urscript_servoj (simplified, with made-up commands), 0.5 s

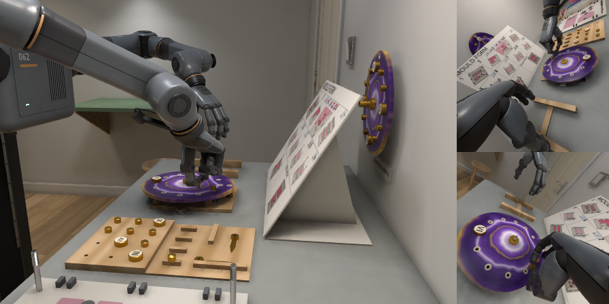R joints 94 70 -104 108 118 -32 -29, 572 -139 47, -1 -2 -100, 39 92 -2, 1, tips 17 34 107, 25 57 109, 6 45 63, -14 43 56. L joints 67 87 -70 115 -89 43 -173, 508 157 100, -1 0 -100, -80 60 0, 82, tips 17 3 124, 28 -96 124, 6 -96 125, -17 -96 121. Torso joints 625. Base. Camera 765 -876 313, -17 95 -25, 98 18 0
right: servoj([1.6467, 1.2294, -1.8197, 1.8784, 2.0657, -0.5509, -0.5015])
right: rq_move(253)
right: set_thumb([0.017, 0.034, 0.107])
right: set_index([0.025, 0.057, 0.109])
right: set_middle([0.006, 0.045, 0.063])
right: set_ring([-0.014, 0.043, 0.056])
left: servoj([1.1645, 1.5221, -1.2190, 2.0025, -1.5607, 0.7538, -3.0144])
left: rq_move(37)
left: set_thumb([0.017, 0.003, 0.124])
left: set_index([0.028, -0.096, 0.124])
left: set_middle([0.006, -0.096, 0.125])
left: set_ring([-0.017, -0.096, 0.121])
set_torso([0.625])
set_base([0.000, 0.000, 0.0000])

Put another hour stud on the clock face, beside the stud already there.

right: servoj([1.6273, 1.2205, -1.8156, 1.8696, 2.0618, -0.5366, -0.5134])
right: rq_move(255)
right: set_thumb([0.018, 0.041, 0.104])
right: set_index([0.024, 0.049, 0.104])
right: set_ring([-0.013, 0.042, 0.056])
left: set_thumb([0.017, 0.002, 0.124])
set_base([0.000, 0.000, -0.0005])
